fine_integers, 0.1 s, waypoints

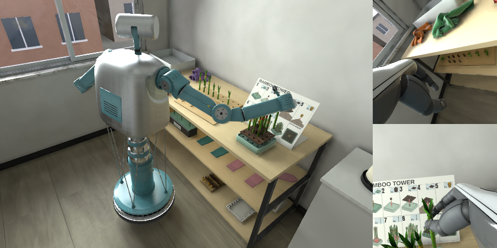R 418 -698 263, 44 56 -70, 80 -60 2, 0, tips 15 35 124, 16 56 125, 6 44 63. L 325 500 58, 0 0 -100, -82 -57 0, 12, tips 15 -27 124, 15 -67 125, 6 -43 74. Base. Camera -726 -954 879, 65 50 -57, 62 -78 2
41813,-69806,26297,-23471,-11834,-9966,24,1511,3507,12391,1618,5646,12542,647,4414,6291,32513,49985,5834,27845,-14529,83,1246,1538,-2749,12413,1518,-6676,12547,619,-4313,7361,0,0,0

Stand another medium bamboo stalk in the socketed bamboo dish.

38379,-68708,23797,-23584,-11713,-9839,0,1597,4505,12025,1704,4656,12216,639,4412,6274,32491,49981,5816,27854,-14527,68,1267,1552,-2766,12414,1512,-6559,12545,608,-4326,7386,-2,-12,-2
